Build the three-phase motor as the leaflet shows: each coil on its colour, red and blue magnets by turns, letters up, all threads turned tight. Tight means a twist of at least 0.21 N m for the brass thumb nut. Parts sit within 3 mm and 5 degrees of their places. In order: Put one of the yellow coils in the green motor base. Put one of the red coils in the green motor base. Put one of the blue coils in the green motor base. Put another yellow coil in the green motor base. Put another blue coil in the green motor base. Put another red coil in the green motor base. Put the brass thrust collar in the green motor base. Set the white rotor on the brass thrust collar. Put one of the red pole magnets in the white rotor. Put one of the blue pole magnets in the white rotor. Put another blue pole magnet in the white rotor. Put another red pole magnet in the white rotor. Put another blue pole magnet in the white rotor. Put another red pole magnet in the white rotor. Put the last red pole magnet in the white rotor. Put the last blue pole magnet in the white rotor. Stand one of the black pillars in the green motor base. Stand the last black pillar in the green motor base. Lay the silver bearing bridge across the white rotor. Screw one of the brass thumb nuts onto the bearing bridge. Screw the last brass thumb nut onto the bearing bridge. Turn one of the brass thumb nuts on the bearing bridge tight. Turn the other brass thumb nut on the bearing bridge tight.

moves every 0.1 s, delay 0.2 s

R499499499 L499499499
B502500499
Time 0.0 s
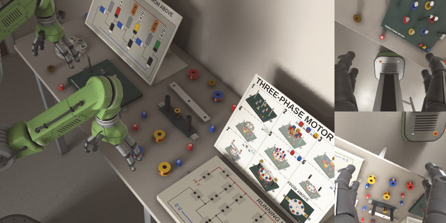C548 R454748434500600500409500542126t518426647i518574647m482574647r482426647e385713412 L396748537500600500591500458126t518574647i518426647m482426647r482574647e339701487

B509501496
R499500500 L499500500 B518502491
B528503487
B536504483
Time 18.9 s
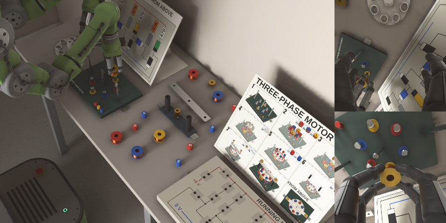C548 R442781556500600500470500595017t519484646i518516645m482517645r482484645e399737495 L424760593500600500544500590126t518574647i518426647m482426647r482574647e357721561

hold
hold
Re500483499
R500500498
Re499483499
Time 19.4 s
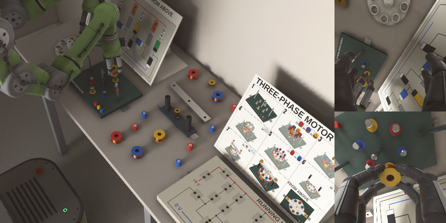C548 R442781556500600500470500595017t519484646i518516645m482517645r482484645e399737494 L424760593500600500544500590126t518574647i518426647m482426647r482574647e357721561

Ri501482492m501481492r501518493e500483499
Re500482499
Re500482499
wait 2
R500502499
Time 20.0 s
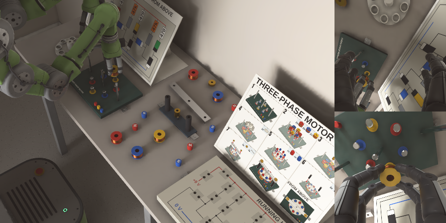C548 R442781556500600500470500595017t519484646i518516645m482517645r482484645e399738494 L424760593500600500544500590126t518574647i518426647m482426647r482574647e357721561

R501506499499501500500
R500507499
R500505500500500499500
R499504499
R499504499
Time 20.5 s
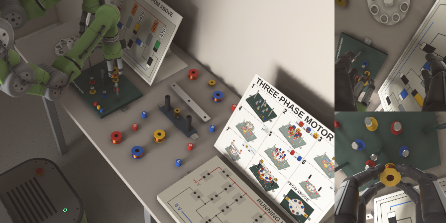C548 R442783556500600499471501596017t519484646i518516645m482517645r482484645e399738494 L424760593500600500544500590126t518574647i518426647m482426647r482574647e357721561

R499509499
R499514499
R499513499
R499508500
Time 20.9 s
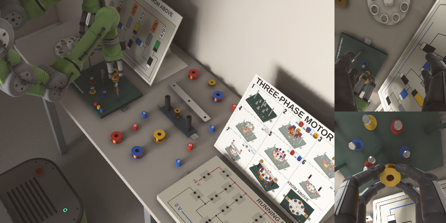C548 R442786556501600500470501595016t519484646i518516645m482517645r482484645e398739494 L424760593500600500544500590126t518574647i518426647m482426647r482574647e357721561

hold
hold
R499499499
hold
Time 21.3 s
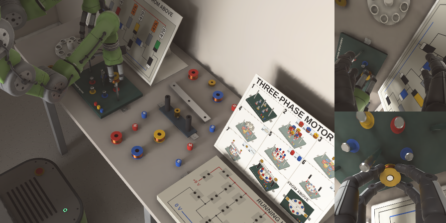C548 R442790556501600499470501595016t519484646i518516645m482517645r482484645e398739493 L424760593500600500544500590126t518574647i518426647m482426647r482574647e357721561

Rt499510496i501486495m501485494r501514495 Lt500497500i500503500m500503500r500497500
Rt500503499i500495499m500495499r500505499 Lt500492500i500509500m500509500r500491500
Rt500499500i500501500m500501500r500499500 Lt500488500i500512500m500512500r500488500
Rt500499500i500501500m500501500r500499500 Lt500489500i500511500m500511500r500489500
Rt500498500i500501500m500502500r500499500 Lt500492500i500511500m500511500r500489500
Rt500498500i500502500m500502500r500498500 Lt500494500i500511500m500511500r500489500
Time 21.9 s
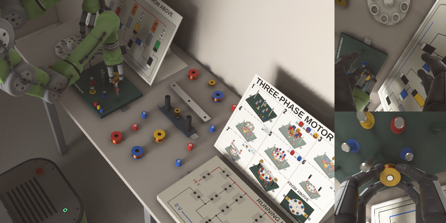C548 R442790556501600500470501595020t519482646i518518646m482518646r482482646e398739493 L424760593500600500544500590111t518564647i518437647m482437647r482563647e357721561

Rt500496500i500503500m500503500r500497500 Lt500495500i500511500m500511500r500489500
Ri500504499m500503499r500497499 Lt500495500i500511500m500511500r500489500
Ri500502499r500497499 Lt500493500i500511500m500511500r500489500
Ri500501500m500501500r500498500 Lt500492500i500511500m500511500r500489500
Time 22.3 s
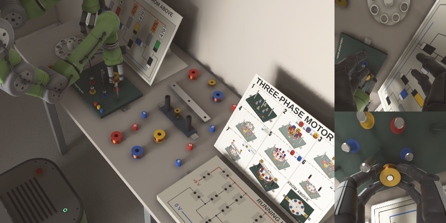C548 R442790556501600500470501595025t519479646i518520646m482521646r482480646e398739493 L424760593500600500544500590090t518555647i518449647m482449647r482551647e357721561

Rt500499500i500501501m500502501r500498501 Lt500491500i500512500m500512500r500488500
Rt499498500i500502501 Lt500491500i500512500m500512500r500488500
Ri500502501m500502501r500499501 Lt500491500i500512500m500512500r500488500
Lt500492500i500505500m500505500r500495500
